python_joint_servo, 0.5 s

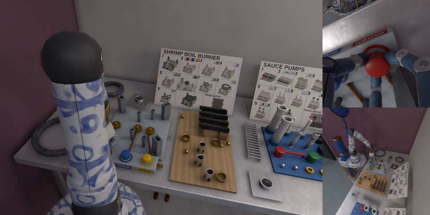R joints -14 6 8 139 -1 35 -14, 328 109 48, 1 1 -100, 79 61 1, 25, tips 0 -20 144, 20 11 144, -17 9 144. Torso joints 448. Base. Camera -159 -168 701, 77 11 -62, 18 -98 6
arm.servo_j([-0.241, 0.099, 0.148, 2.419, -0.019, 0.616, -0.250])
arm.gripper.move(0.025)
arm.move_thumb(0.000, -0.020, 0.144)
arm.move_index(0.020, 0.011, 0.144)
arm.move_middle(-0.017, 0.009, 0.144)
torso.move(0.448)
base.move(0.000, 0.000, 0.000)

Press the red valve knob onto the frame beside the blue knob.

arm.servo_j([-0.240, 0.094, 0.149, 2.419, -0.019, 0.621, -0.249])
arm.gripper.move(0.010)
arm.move_thumb(0.000, 0.005, 0.131)
arm.move_index(-0.013, -0.008, 0.122)
arm.move_middle(0.014, -0.008, 0.122)
